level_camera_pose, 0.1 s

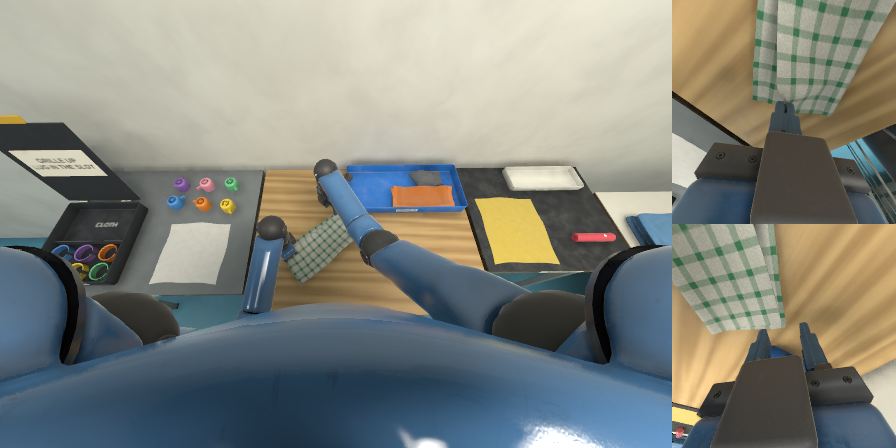R -15 786 475, 8 100 -2, -69 7 73, 44. L -176 780 270, 0 100 0, 66 0 -75, 2. Base. Head 0 63. Camera 1627, 0 89 45, 100 0 0
R496696369508600498431507573044 L456695317500600500566500425002 B500500500 E500500

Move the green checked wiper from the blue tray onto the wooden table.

L457694317500600500566500425000 E499499
